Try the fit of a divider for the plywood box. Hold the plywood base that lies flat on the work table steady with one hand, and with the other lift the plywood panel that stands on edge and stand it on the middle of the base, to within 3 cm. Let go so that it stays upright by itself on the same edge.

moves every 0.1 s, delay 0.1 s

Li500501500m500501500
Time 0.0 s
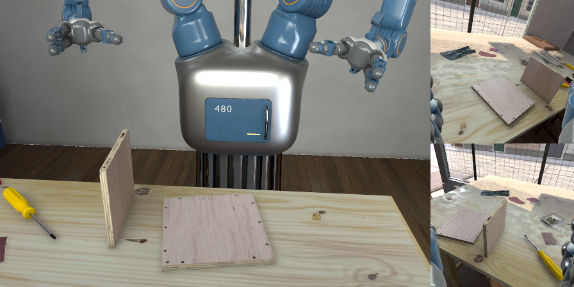C523 R424540494534512407406500466115t500428616i515570617m485570617e419459558 L566546461434507426428467561115t500572616i515429617m485429617e611467513

R502501496502501500500t500505500i500495500m500495500 L497503497503498501500t500495500i500505500m500505500
R506503490504502501500 L493508492507496502500
R511506482507503501500 L487514485511493504500t500495500i500505500m500505500
R515508475510504502500t500504499i500496499m500496499 L481519480515491506500t500496500i500504500m500504500
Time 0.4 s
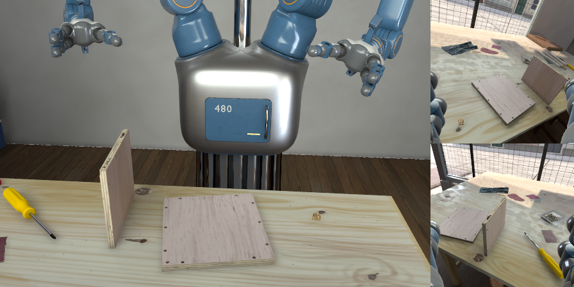C523 R426541491532516407405501468111t500433616i515566618m485566618e420458557 L564549459437511423426461555111t500568616i515434618m485434618e610467512

R517509472512504502500t500504500i500496500m500496500 L477522480517489506500t500495500i500504500m500504500
R517510472512505502500t500505500i500496500m500496500 L475522482518489506500i500504500m500504500
R516510472512505502500t500505500i500495500m500495500 L474522484518489506500t500496500i500504500m500504500
R516510472512505503500t500505500 L473521484518489506500t500496500i500504500m500504500
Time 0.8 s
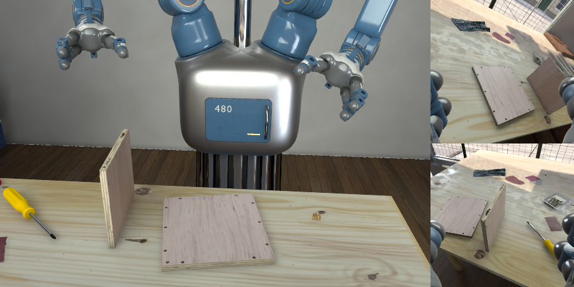C523 R432545480526531408404504473103t500436616i515562618m485562618e424455553 L555557451446523419424445535103t500563616i515438618m485438618e605470503

R516510472512505503500t500504500i500496500m500496500 L472521486518489506500t500496500i500504500m500504500
R516510472512505502500t500504500i500495500m500495500 L471521487518489506500t500496500i500504500m500504500
R515510472512505502500t500504500 L471521488518489505500t500496500i500504500m500504500
R515510472512505502500t500504500i500495500m500495500 L471521490518489505500t500496500i500504500m500504500
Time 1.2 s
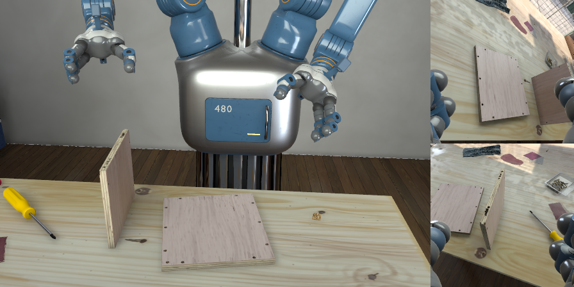C523 R440550465518549415402504482092t500442616i515557617m485557617e427454547 L541568444457543420427431502093t500559616i515443618m485443618e596473494

R515511472511505502500t500504500i500495500m500495500 L471521491518488506500t500496500i500504500m500504500
R515512472511505502500t500505500i500495500m500495500 L471522492517489506500t500496500i500505500m500505500
R513512474511504502500i500495500m500495500 L472521493516490506500t500491500i500509500m500509500
R512511476511504502500t500505500i500495500m500495500e527498469 L475519494515491505500t500496500i500504500m500504500e474506489
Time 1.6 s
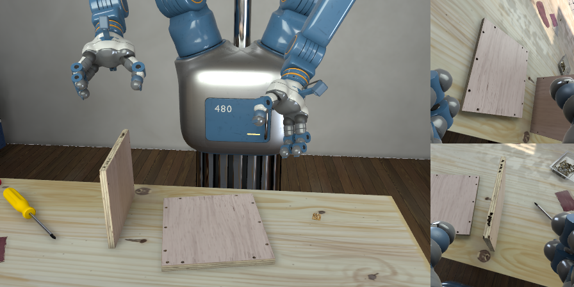C523 R446555453511564424401504490083t500447616i515552617m485552617e430455536 L528578440465560428436429472084t500554616i515447618m485447618e584477487

R510510478510504502500t500505500i500495500m500495500e539495467 L477518495515491504500t500494500i500504500m500504500
R510510475510504502500i500495500m500495500e544498465 L478522494516490505500t500496500i500504500m500504500
R510512473511505503500t500505500i500495500m500495500e542503466 L477525494516490506500i500504500
R508513474510505503500t500505500i500495500m500495500e535507471 L480525494515491505500t500496500i500505500m500505500
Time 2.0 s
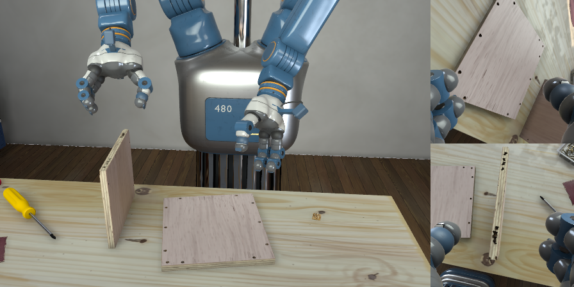C523 R451561442505575434400503496073t500451616i515547617m485547617e445455522 L517587437470573439448434446073t500548616i515453618m485453618e573480482

R505512479508504502500t500505500i500495500m500495500e525509476 L486522494513492504500t500496500i500507500m500507500
R502509486506503501500t500505500i500495500m500495500e516508483 L491516496509494503500t500495500i500505500m500505500
R502506491504501501500t500505500i500495500m500495500 L495510498506496502500t500495500i500505500m500505500
R501503496t500505500i500495500m500495500 L498505499t500495500i500505500m500505500
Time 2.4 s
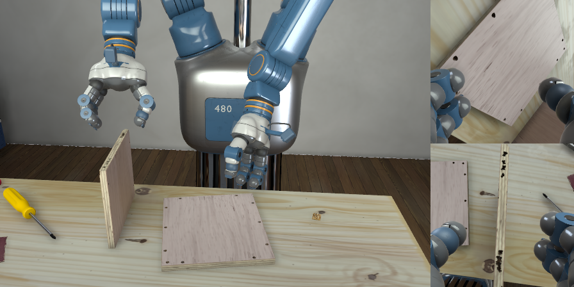C523 R453566433500583443400501501062t500457616i515542617m485542617e456458511 L512596434472581449458442430063t500544616i515458618m485458618e566486479

Ri500497500m500497500 L500501500501500501500t500498499i500502499m500502499
Rt500511497i500491498m500491498 Lt500489497i500509498m500509498
Rt500503500i500498500m500498500 Lt500497499i500502499m500502499
Rt500500501 Lt500491498i500507499m500507499
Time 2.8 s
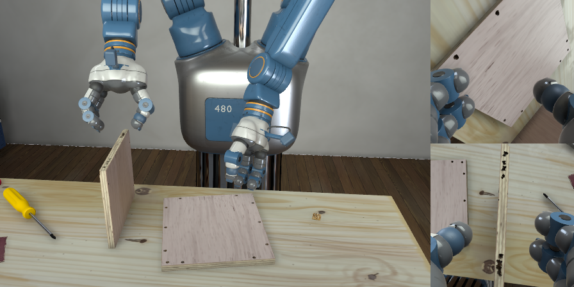C523 R453566433499583444400500501050t500464615i515536617m485536617e456459510 L511597434471582450459443429051t500537615i515464617m485464617e565487478

Rt500497501 Lt500502501i500499501m500499501
R500503499t500504500i500496500m500496500 L499501499t500497501i500504501m500504501
R500510495i500495500m500495500 L498502496t500493501i500508501m500508501
R499516492 L497504495t500489500i500511500m500511500
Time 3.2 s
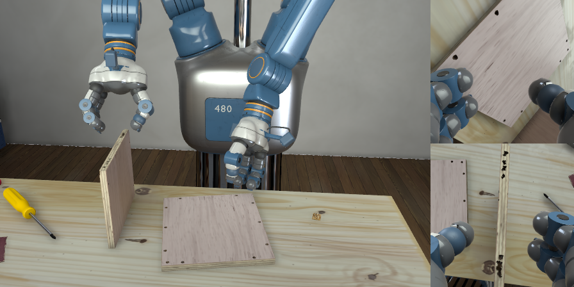C523 R453567432499583444400500501048t500464616i515535617m485535617e456460509 L511597434471582450459442429046t500535615i515466617m485466617e565487478

R499520490t500505500i500495500m500495500 L497506495t500489500i500512500m500512500
R499521491t500505500i500495500m500495500 L498508496t500495498i500505498m500505498
R500520492t500505500i500495500m500495500e508516484 L499509498t500499500i500502500m500502500
R500516494t500505500i500495500m500495500 L500509499t500499500i500502500m500502500
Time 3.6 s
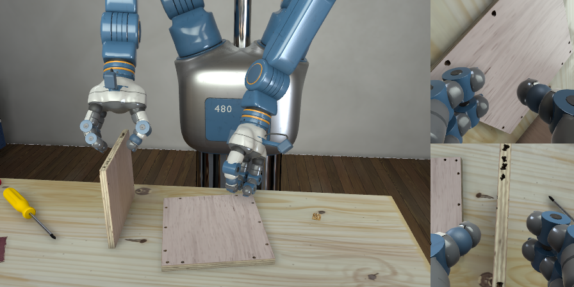C523 R453576428499583444400500501037t500470616i515530617m485530617e457466503 L510600432471582450459443429026t500524615i515476617m485476617e564490477

R501512497t500505500i500495500m500495500 L500509499t500491496i500508497m500508497
R500507498t500509500i500491500m500491500 L500508500t500500501i500501500m500501500
Rt500512500i500488500m500488500 L499507501t500499499i500502499m500502499
Rt500511500i500488500m500488500 L500506501t500493497i500507497m500507497
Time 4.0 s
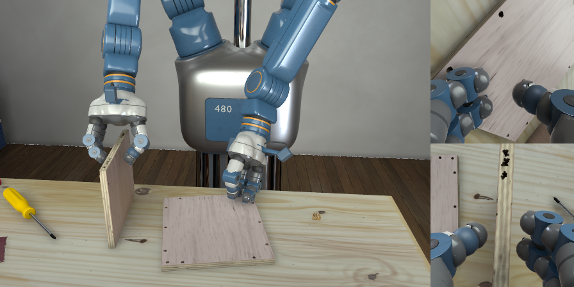C523 R453581426499583444400500501024t500477616i515524618m485524618e459471499 L510604431471582450459443429019t500521614i515480616m485480616e564494476

Rt500506497i500494497m500494497 L500504500t500500501i500500501m500500501
Rt500502499i500497499m500497499 L500503500t500493497i500505498m500505498
Rt500503499i500497499m500497499 Lt500504503i500497502m500497502
Rt500510496i500492497m500492497 L500501501t500499500i500501500m500501500
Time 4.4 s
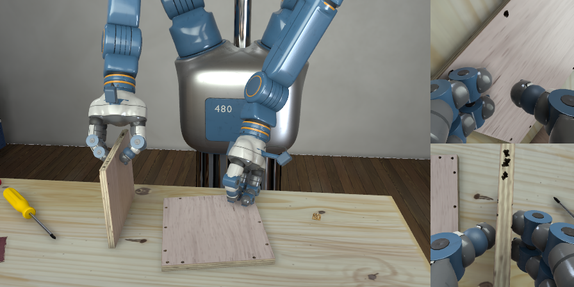C523 R453581426499583444400500501010t500483615i515516617m485516617e459471499 L510606431471582450459442429013t500518613i515483615m485482615e564496475

Rt500517489i500485492m500485492 Lt500494497i500505498m500505498
Rt500520484i500482488m500482488 Lt500503502i500497502m500497502
Rt500518487i500484490m500484490 Li500495502m500496502
Rt500516488i500486491m500486491 Lt500506503i500494503
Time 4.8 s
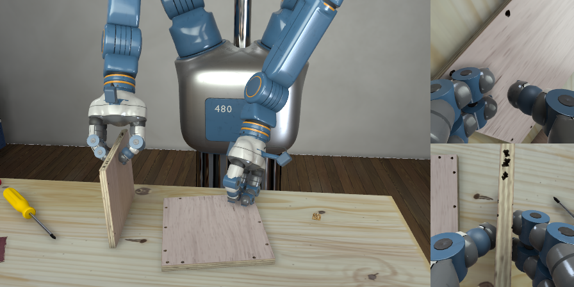C523 R453581426499583444400500501006t500486615i515514617m485514617e459471499 L510606431471582450459443429011t500517614i515484615m485484615e564496475

Rt500515490i500486492m500486492 Li500495502m500495502
Rt500514490i500487492m500487492 Li500495502m500495502
R500498501 Li500494502m500495502
Rt500514491 Lm500495502
Rt500513491i500488493m500488493 Li500494502m500495502
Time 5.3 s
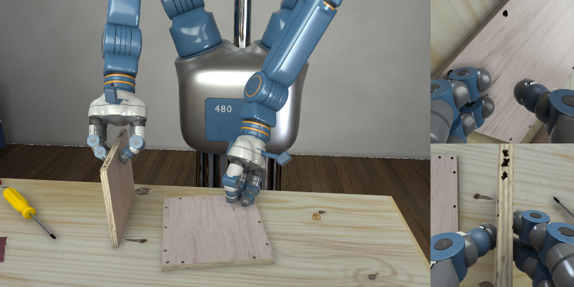C523 R453581426499583444400500501006t500486615i515514617m485514617e459471499 L510606431471582450459442429018t500522616i515481616m485481617e564496475

Lm500495502
Li500494502m500495502
Lm500495502
R500494500
R500489501 Li500495502
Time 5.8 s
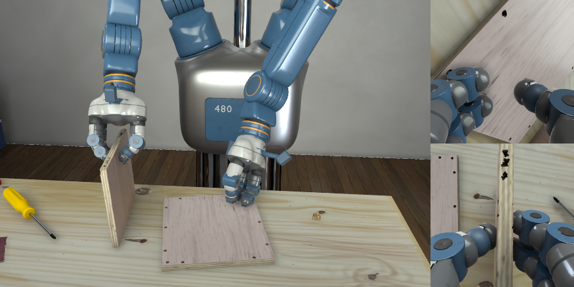C523 R453580426499583444400500501006t500486615i515514617m485514617e459471499 L510605431471582450459442429020t500522616i515480617m485480618e564496475

R501487501t500512492 Lm500495501
R501486500
R501490500m500489493 Li500495502
R500496501
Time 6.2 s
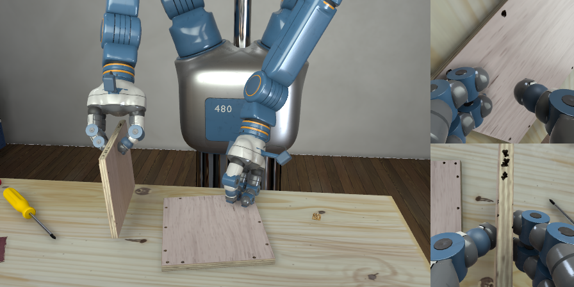C523 R453575426499583444400500501006t500486615i515514617m485514617e458467501 L510605431471582450459442429020t500522616i515479617m485479617e564496475

Ri500489493 Li500495502
hold
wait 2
R506491499 Li500496502
R514484497
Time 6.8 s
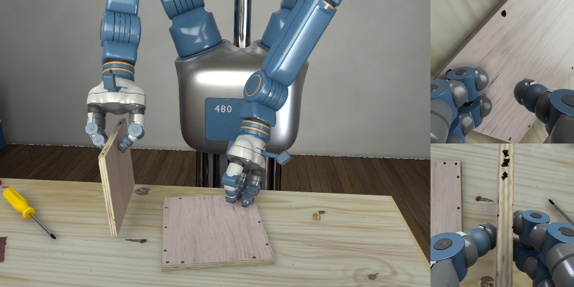C523 R453575427499583444400500501006t500486615i515515617m485515617e458467502 L510605431471582450459442429021t500522616i515479618m485479617e564496475

R526483494500499501500 Lm500496501
R537486492500498502500t500513491i500488493m500488493 Li500496501
R546490490500497501500
R550494490500497501500 Lm500497502
